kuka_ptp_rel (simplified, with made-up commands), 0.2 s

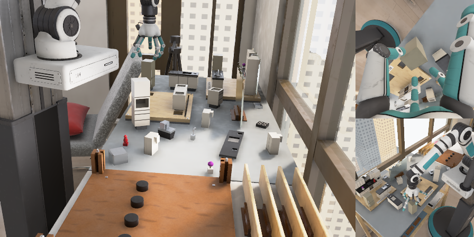R joints -83 31 97 0 51 78, 130 555 162, 0 0 -100, 100 8 0, 75, tips 0 -45 146, 113 -37 129, 27 37 147, -27 37 147, -113 -37 129. Torso joints 762. Base. Camera 851 -969 518, -32 87 -37, 93 36 4

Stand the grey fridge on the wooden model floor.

PTP_REL {A1 -0.02, A2 1.27, A3 0.33, A4 0.00, A5 -1.59, A6 0.02}
GRIP(74.7)
